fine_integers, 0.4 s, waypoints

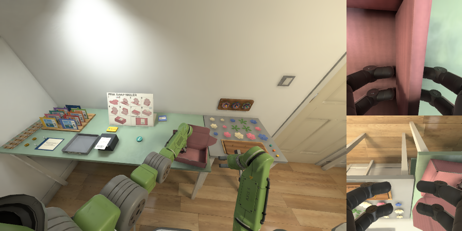R 447 -280 170, 41 0 -91, 0 100 0, 34, tips 18 -25 130, 18 25 131, -18 25 131, -18 -25 131. L 623 11 2, 8 19 -98, 19 96 20, 29, tips 18 23 130, 18 -22 127, -18 -22 129, -18 23 130. Base. Camera 117 5 789, 75 5 -66, 6 -100 0
44694,-28018,16954,52,27181,46,3419,1824,-2530,13032,1842,2489,13053,-1842,2528,13060,-1842,-2494,13065,62286,1114,225,3056,30550,3040,2903,1846,2347,12987,1842,-2156,12718,-1842,-2174,12851,-1842,2264,12996,0,0,0

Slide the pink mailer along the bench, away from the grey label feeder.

44734,-28044,16898,54,27186,48,3416,1826,-2439,13058,1842,2517,13064,-1842,2615,12985,-1842,-2529,12987,62170,1150,-113,3046,30554,3110,4620,1845,2485,13094,1842,-3746,13283,-1842,-3274,13151,-1842,2465,13067,-64,32,1
